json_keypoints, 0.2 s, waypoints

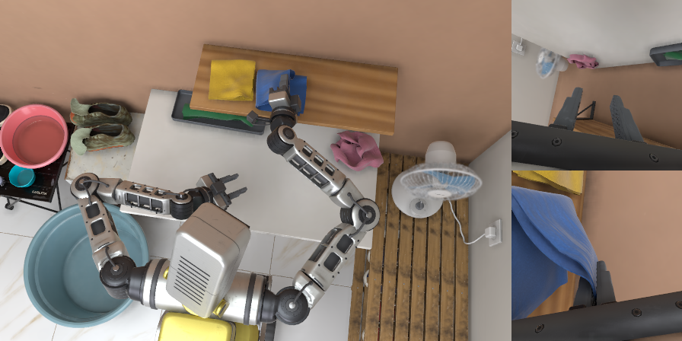R 647 -120 1195, 97 9 -23, 18 37 91, 3. L 389 -20 986, 58 -64 -50, 75 66 3, 40. Base. Camera -19 -168 2320, 32 7 -94, 16 -99 -2
{"right": {"points": [531.0, -130.5, 1222.3, 645.4, -124.4, 1184.7, 649.5, -115.8, 1205.7]}, "left": {"points": [319.3, 56.9, 1045.9, 411.8, -0.5, 987.2, 366.5, -40.0, 985.1]}, "base": [0.0, 0.0, 0.000]}

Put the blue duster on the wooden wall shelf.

{"right": {"points": [534.1, -145.6, 1217.6, 647.1, -138.4, 1176.1, 652.4, -131.3, 1199.0]}, "left": {"points": [319.2, 56.8, 1045.8, 411.8, -0.5, 987.1, 366.5, -39.9, 984.9]}}
